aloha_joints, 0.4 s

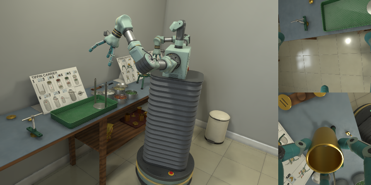R joints 35 105 -41 110 -110 99 55, 292 -559 1011, -1 0 -100, -24 97 0, 52, tips 0 -34 147, 30 17 146, -29 16 146. L joints 119 76 -71 103 -152 147 -127, 423 498 1262, 47 14 -87, 3 -99 -14, 142, tips 0 82 147, 71 -41 147, -71 -41 147. Torso joints 383. Base. Camera -127 1678 1564, 23 -90 -38, -96 -28 7
[2.069, 1.327, -1.234, 1.806, -2.660, 2.572, -2.209, 1.00, 0.000, 0.082, 0.147, 0.071, -0.041, 0.147, -0.071, -0.041, 0.147, 0.615, 1.836, -0.707, 1.914, -1.920, 1.724, 0.967, 0.37, 0.000, -0.034, 0.147, 0.030, 0.017, 0.146, -0.029, 0.016, 0.146, 0.383, 0.000, 0.000, 0.000]

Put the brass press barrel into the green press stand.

[2.068, 1.325, -1.234, 1.803, -2.660, 2.570, -2.209, 1.00, 0.000, 0.082, 0.147, 0.071, -0.041, 0.147, -0.071, -0.041, 0.147, 0.568, 1.826, -0.364, 2.135, -1.933, 2.014, 1.242, 0.26, 0.000, -0.019, 0.142, 0.014, 0.006, 0.140, -0.013, 0.007, 0.140, 0.382, 0.000, 0.000, 0.000]
